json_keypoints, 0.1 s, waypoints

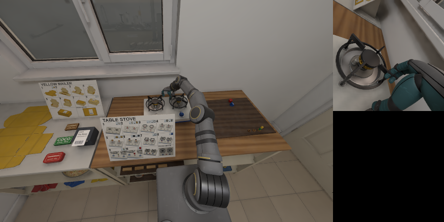R 689 83 156, 1 1 -100, 69 73 2, 50, tips 13 8 105, 20 71 106, 5 70 106. Base. Head -6 49. Camera 18 152 754, 66 -7 -75, -10 -100 0
{"arm": {"points": [687.3, 81.7, 276.0, 665.2, 57.9, 155.4, 713.0, 108.6, 156.7], "thumb": [12.7, 8.3, 104.7], "index": [20.1, 70.9, 105.7], "middle": [5.5, 70.4, 105.6]}, "base": [0.0, 0.0, 0.000], "head": [-0.099, 0.851]}

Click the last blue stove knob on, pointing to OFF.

{"arm": {"points": [687.4, 80.9, 276.7, 665.2, 57.0, 156.0, 713.2, 108.0, 157.4], "thumb": [12.7, 8.1, 104.7], "index": [20.1, 71.1, 105.7], "middle": [5.5, 70.5, 105.6]}, "base": [-0.4, -48.4, 0.000], "head": [-0.109, 0.840]}
